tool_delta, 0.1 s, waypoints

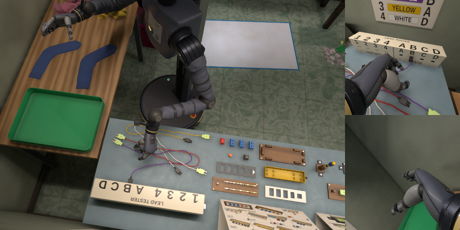R -507 951 812, -6 6 -100, -96 -28 4, 96, tips 15 -12 123, 21 106 124, 4 106 125, -13 107 122, -28 104 102. L -145 1271 338, -60 77 -23, -37 -1 93, 22, tips 15 -21 124, 15 -73 125, 6 -43 74, -10 -40 66, -21 -39 60. Base. Camera 1383, 2 92 40, 100 -2 0

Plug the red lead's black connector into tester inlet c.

R500500500 L487514494484500520501t500499500i500500500m500500500r500500500l500501500 B500500500
